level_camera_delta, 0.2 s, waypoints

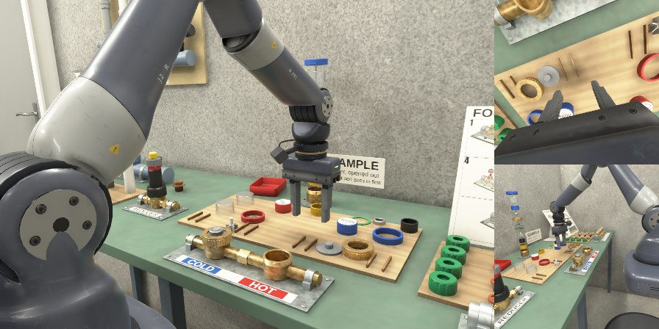R 122 275 703, -1 100 -1, -78 0 62, 58. Base. Camera 340, -1 23 97, 100 4 0

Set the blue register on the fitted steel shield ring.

R551505515500502499500 B500500500
